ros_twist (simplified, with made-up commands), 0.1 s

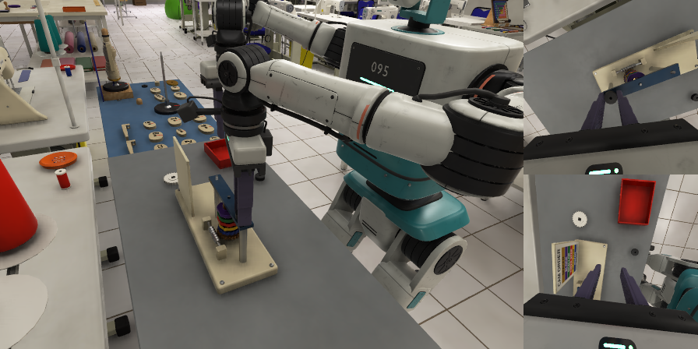R 403 -185 188, 0 1 -100, -100 1 0, 47. L 485 73 150, 0 1 -100, -25 -97 -1, 29. Base. Camera 673 502 532, -39 -75 -54, -90 44 4

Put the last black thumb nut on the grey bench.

right_twist: {linear: {x: 0.000, y: 0.000, z: 0.000}, angular: {x: 0.00, y: 0.00, z: 0.00}}
right_gripper: {position: 0.047}
left_twist: {linear: {x: 0.000, y: 0.000, z: 0.000}, angular: {x: 0.00, y: 0.00, z: 2.11}}
left_gripper: {position: 0.000}
cmd_vel: {linear: {x: 0.000, y: 0.000}, angular: {z: 0.00}}
